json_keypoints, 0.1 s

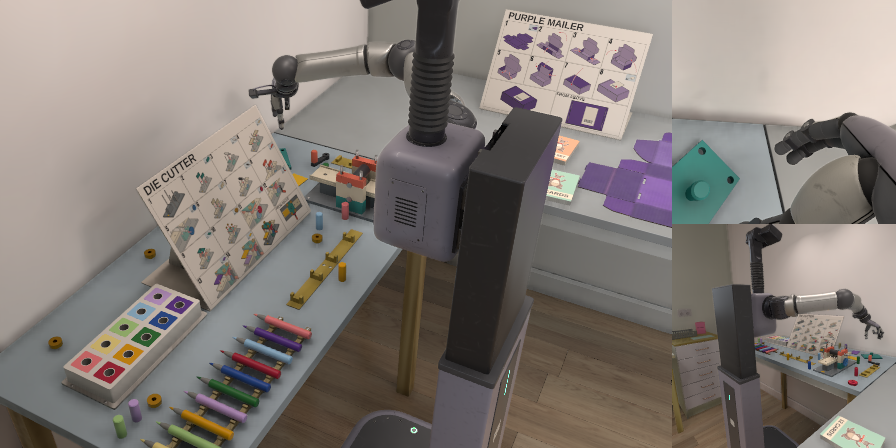R 597 -382 130, 0 0 -100, 64 -77 0, 60, tips 13 4 105, 20 75 105, 5 78 105, -8 34 55. Base. Camera -320 1019 1007, 38 -71 -59, -88 -47 0
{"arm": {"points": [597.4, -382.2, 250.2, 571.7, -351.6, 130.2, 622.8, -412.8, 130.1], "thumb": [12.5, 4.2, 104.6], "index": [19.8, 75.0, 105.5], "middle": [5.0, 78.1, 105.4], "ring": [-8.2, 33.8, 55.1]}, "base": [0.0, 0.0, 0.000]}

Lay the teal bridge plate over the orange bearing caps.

{"arm": {"points": [599.8, -379.9, 217.1, 581.1, -357.7, 97.1, 618.2, -402.3, 97.1], "thumb": [12.6, 17.2, 104.5], "index": [19.8, 64.0, 105.5], "middle": [5.0, 66.1, 105.4], "ring": [-8.2, 34.1, 54.6]}}
